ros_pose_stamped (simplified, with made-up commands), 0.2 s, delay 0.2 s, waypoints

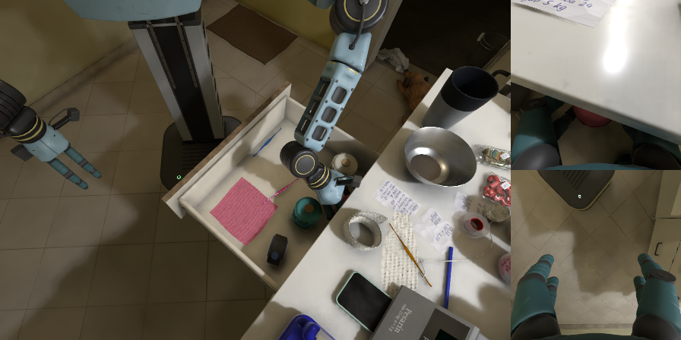R 373 -200 151, 0 0 -100, 71 71 0, 112, tips 19 -66 131, 19 66 131, -19 66 131, -19 -66 131. L 504 478 54, 33 66 -67, 90 -43 1, 47, tips 19 32 130, 19 -32 131, -19 -33 131, -19 32 131. Camera 708 225 726, -44 2 -90, 7 100 -1
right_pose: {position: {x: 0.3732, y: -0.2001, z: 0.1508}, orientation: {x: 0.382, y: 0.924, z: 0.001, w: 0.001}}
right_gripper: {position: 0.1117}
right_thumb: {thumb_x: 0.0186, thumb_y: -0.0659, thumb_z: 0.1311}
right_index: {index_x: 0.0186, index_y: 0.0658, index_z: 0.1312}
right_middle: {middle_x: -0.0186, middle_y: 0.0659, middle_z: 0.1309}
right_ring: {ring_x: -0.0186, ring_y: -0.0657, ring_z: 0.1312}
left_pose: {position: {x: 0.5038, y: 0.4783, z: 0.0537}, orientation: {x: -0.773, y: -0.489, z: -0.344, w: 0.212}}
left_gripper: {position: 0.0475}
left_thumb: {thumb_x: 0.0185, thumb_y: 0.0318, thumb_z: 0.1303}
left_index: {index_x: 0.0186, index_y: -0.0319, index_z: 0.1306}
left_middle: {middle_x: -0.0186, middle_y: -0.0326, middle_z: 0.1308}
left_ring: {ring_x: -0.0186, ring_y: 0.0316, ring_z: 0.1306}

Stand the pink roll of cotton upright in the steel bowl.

right_pose: {position: {x: 0.3736, y: -0.2000, z: 0.1508}, orientation: {x: 0.378, y: 0.926, z: 0.001, w: 0.000}}
right_thumb: {thumb_x: 0.0186, thumb_y: -0.0658, thumb_z: 0.1312}
right_index: {index_x: 0.0186, index_y: 0.0662, index_z: 0.1310}
right_middle: {middle_x: -0.0186, middle_y: 0.0656, middle_z: 0.1316}
left_pose: {position: {x: 0.4829, y: 0.4699, z: 0.0587}, orientation: {x: -0.743, y: -0.536, z: -0.335, w: 0.221}}
left_gripper: {position: 0.0319}
left_thumb: {thumb_x: 0.0186, thumb_y: 0.0217, thumb_z: 0.1284}
left_index: {index_x: 0.0186, index_y: -0.0154, index_z: 0.1270}
left_middle: {middle_x: -0.0186, middle_y: -0.0151, middle_z: 0.1271}
left_ring: {ring_x: -0.0186, ring_y: 0.0150, ring_z: 0.1266}
